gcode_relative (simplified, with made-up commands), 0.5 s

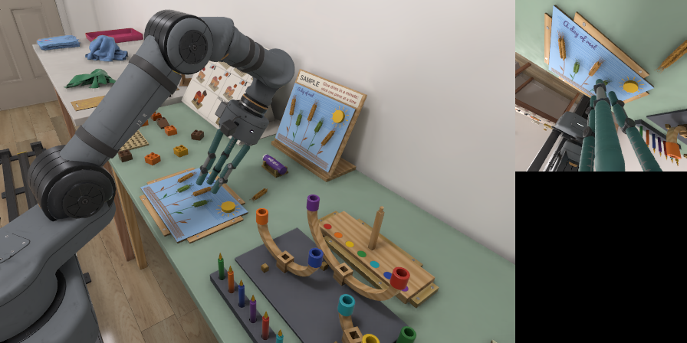R 468 175 798, -52 11 -84, 82 -19 -53, 30. Base. Camera 179 -456 1276, 47 69 -55, 83 -56 1

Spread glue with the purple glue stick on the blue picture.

G91 G1 X112.6 Y19.7 Z10.2 A-0.8 B-5.8 C-43.0 S42.0
